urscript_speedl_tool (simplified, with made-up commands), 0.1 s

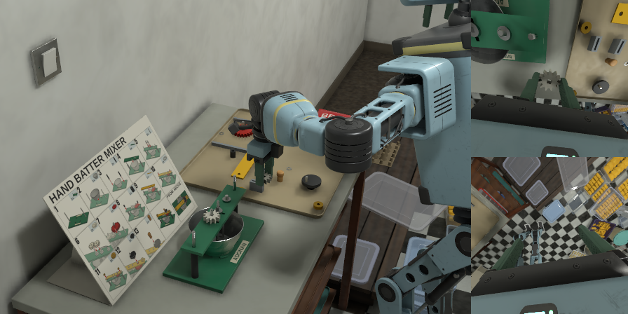R 676 721 2006, 0 100 0, 77 0 64, 110. L 80 919 1359, 0 100 1, 50 -1 86, 40. Base. Camera 1067, 0 53 85, 100 -1 0

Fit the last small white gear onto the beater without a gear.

right: speedl(in_tool([0.000, 0.000, 0.000, 0.00, 0.00, 0.00]), a=5)
right: rq_move(0)
left: speedl(in_tool([0.066, -0.095, -0.054, -0.01, 0.01, -1.44]), a=5)
left: rq_move(181)
set_base([0.000, 0.000, 0.00])
